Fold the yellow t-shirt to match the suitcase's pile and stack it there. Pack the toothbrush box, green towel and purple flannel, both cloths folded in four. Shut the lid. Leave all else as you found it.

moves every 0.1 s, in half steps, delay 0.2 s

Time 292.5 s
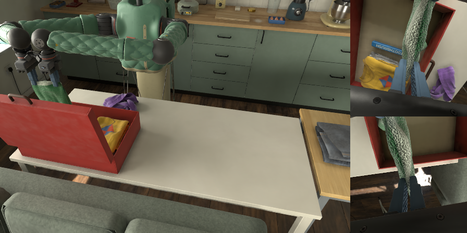C541 R335674506500600496489497401007e268648611 L362673503500600496511504599010e487634521

R499528480 L499526480504500500500
R496516472 L496518470
R496514472 L496516472
R499516484 L499516486
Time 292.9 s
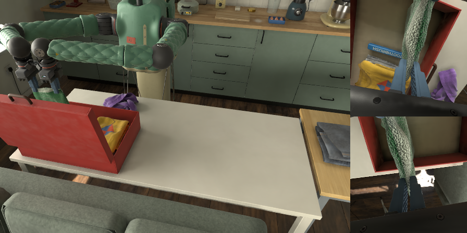C541 R334681502501600500489500401007e268650609 L361681499501600500511500599010e486639520

R504518506 L504518508
R508516526 L508516528
R508514538 L510514537e500514498
R508512540 L510512539e498512498
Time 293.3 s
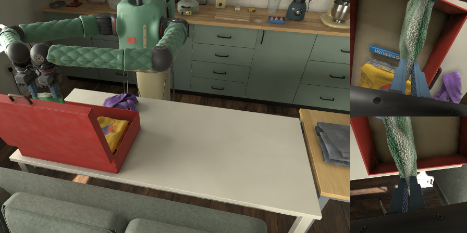C541 R334686501501600500489500401007e269652607 L361685498501600500511500599010e485642520

R510508535 L510508535e496514498
R510506531 L510506529e496516498
R508502526 L507502524e498510500
R505500518e500504500 L505500518
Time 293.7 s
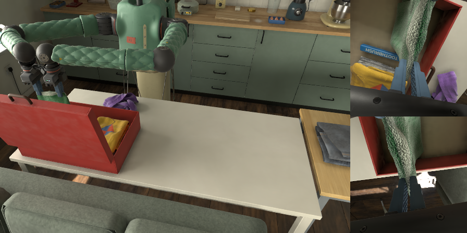C541 R335688508500600499489499401007e266653612 L362688505501600500511500599010e487643520

R505498510e504500494 L505498512
hold
hold
R502496502
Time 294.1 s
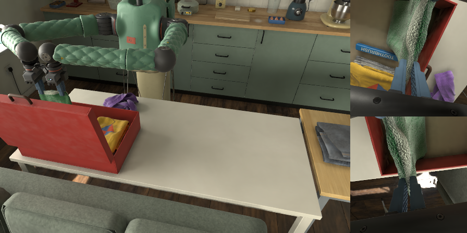C541 R336689511500600500489500401007e265653614 L363689508501600500511500599010e489643519

hold
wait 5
R502494500 L502494500
R502490498 L502490498
R504484496 L504484496
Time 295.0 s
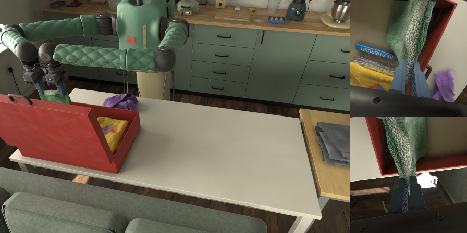C541 R336689511501600500489500401007e265653614 L363689508501600500511500599010e489643519

R504480494 L504482494
R506478494 L504478494
R506476494502500502500 L504476494
R504472494 L504472494
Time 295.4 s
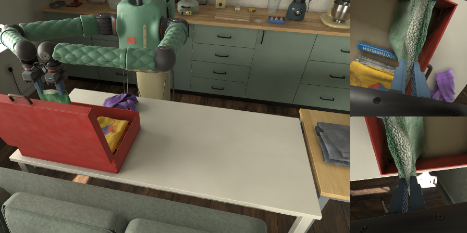C541 R336687510501600500489500401007e266652613 L363687507501600500511500599010e488642520

R504472494 L504472494
R504472496 L504472498500500502500
R504472500 L504472500
R502472502 L504472502
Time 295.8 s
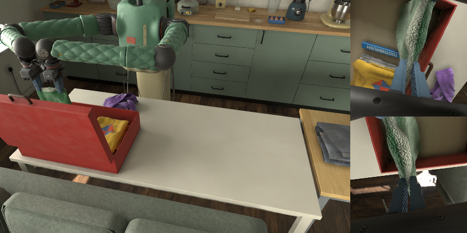C541 R336682508500600501489501401006e267650611 L363682505501600500511500599010e488640520

R502472502 L502472504
R502472504 L502472504
R504472504 L502472504
R504472504 L504472504
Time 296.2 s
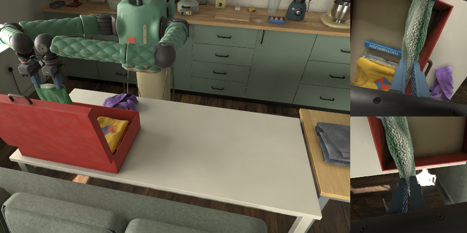C541 R336677508500600500489500401006e268649610 L363677505500600500511500599010e488638520

R504474506e505492492 L504474506
R505480512e502492498 L505480512
R505486520 L505486520
R505492524 L507492524
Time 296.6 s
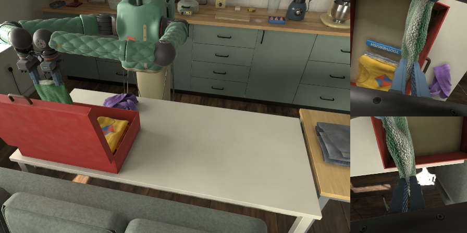C541 R337672508500600501489501401006e268646610 L363672505500600500511500599010e488636521

R508498526 L508498526e496502500
R508500526 L508502526
R507502524 L508502526
R507504524 L507504524
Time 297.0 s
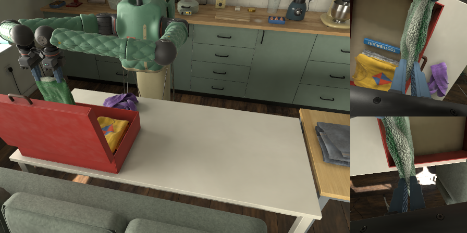C541 R337671512500600500489500401006e267646612 L364671509500600500511500599010e489634521

R507508522 L507508522
R507512520 L507512518
R505516516 L505516514
R502518508 L505518510
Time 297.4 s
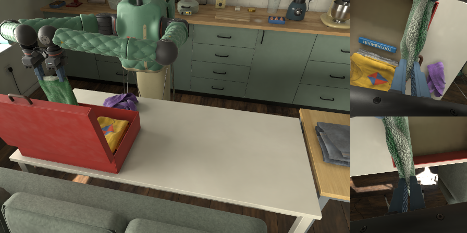C541 R338672517500600500489500401006e265647615 L365672514500600500511500599010e491635520

R502520502 L502520504
R502520496 L502520496
R502518492 L501518490
R499514488 L499516488
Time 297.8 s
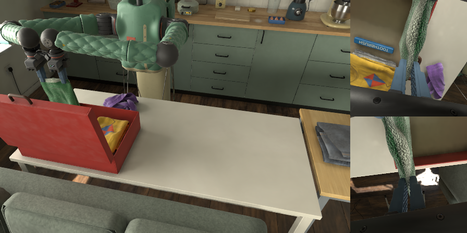C541 R339677519500600500489500401006e264649616 L366677516500600500511500599010e491638520

R499514486 L499514486
R499514484 L499512484
R499512484 L499512482
R499512484e507504486 L499512484
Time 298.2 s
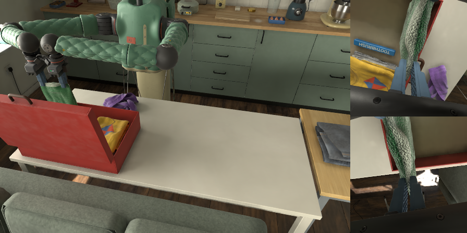C541 R338681516500600500489500401006e265651615 L365681513500600500511500599010e491640520

R499512484 L499512484
R499512484 L499512484e486508501
R499512484 L499514484e486508501
R499512484 L499512484e482518499
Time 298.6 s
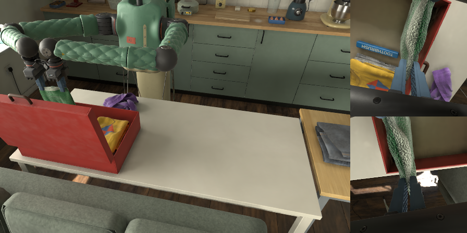C541 R337685512500600501489501401006e266651613 L364684509500600500511500599010e490642519

R499512484 L499512484e484520499
R499512486 L499510486
R499508488 L499508488
R499504490 L500506492
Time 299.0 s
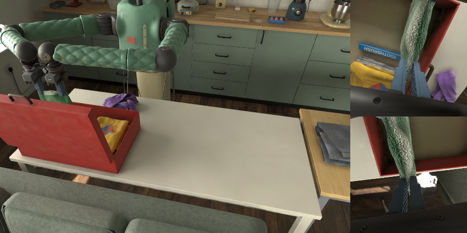C541 R337688508500600501489501401006e267652611 L363688505500600500511500599010e489643519

R502502494 L502502496
R502500498 L502500500
hold
hold
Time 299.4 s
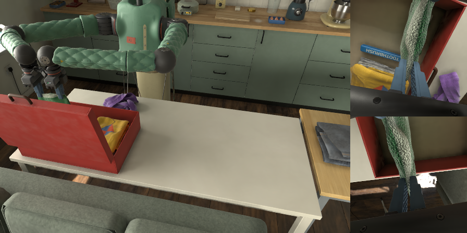C541 R336690506500600501489501401006e267653610 L363690503500600500511500599010e489644519

hold
hold
hold
hold
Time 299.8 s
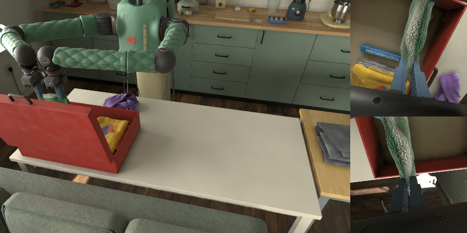C541 R336690506500600500489500401006e267653610 L363690503500600500511500599010e489644519

hold
hold
hold
hold
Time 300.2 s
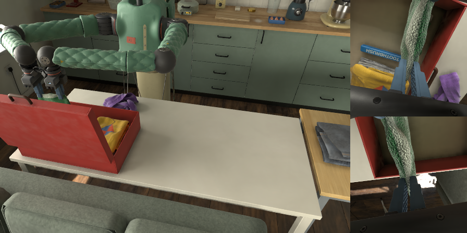C541 R336690506500600500489500401006e267653610 L363690503500600500511500599010e489644519

hold
L502498500
R502500498 L502500498
R502504494 L502502494
R502506492 L503504492
R502504494 L504506494
R502504494 L502506494
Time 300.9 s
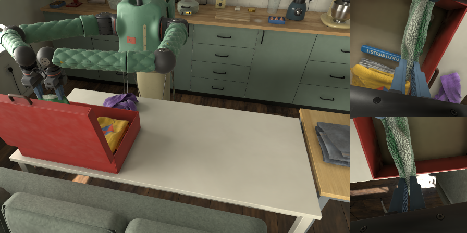C541 R336691505500600500489500401006e268654609 L363691502500600500511500599010e488645519

R502504494 L502504494
R502504494 L502504494
R502504494 L502504494
R502504494 L502504494
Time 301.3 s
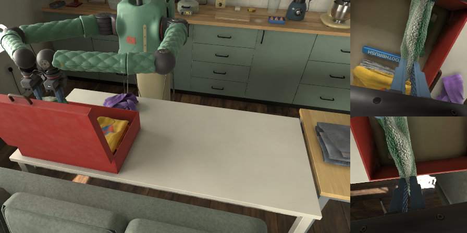C541 R336693503500600501489501401006e268654608 L363693500500600500511500599010e488646519

R502504494 L502504494
R502504494 L502504494
R502504494 L502504492
R502504494 L502504492
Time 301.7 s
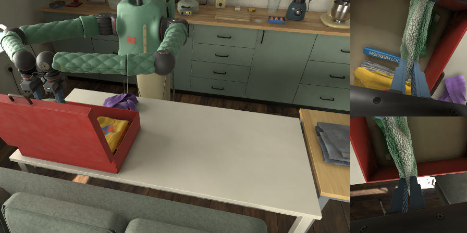C541 R336695501500600501489501401006e269655607 L362695498500600500511500599010e488647519

R502504492 L502506494
R502504492 L504504494
R502504494 L504504494
R504504494 L502504494
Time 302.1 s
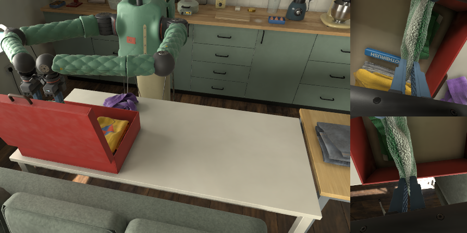C541 R335696499500600501489501401006e270656606 L362697496500600500511500599010e487648519

R502504494 L502504494
R502506494 L502504494
R502506494498500500500 L502504494
R502504494 L502504494
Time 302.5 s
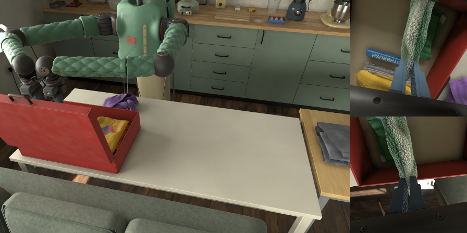C541 R335698497500600501489500401006e270656605 L362698494500600500511500599010e487649519

R502504494 L502504494
R502504494 L502506494
R502504494 L502506494
R502504494 L502506494
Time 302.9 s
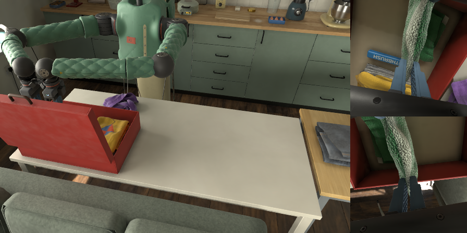C541 R335700496500600500489500401006e271657604 L362700493500600500511500599010e486650519

R502504494 L502504494
R502504494 L504504494
R502504492 L504504494
R502504492 L502506494
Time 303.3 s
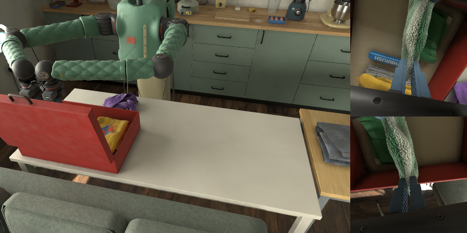C541 R335702494500600500489500401006e271658603 L362702491500600500511500599010e486651519

R502504494 L502506492
R502506494 L502504494
R502506494 L502504494e484504503
R502504494e513504485 L502504494e478506501
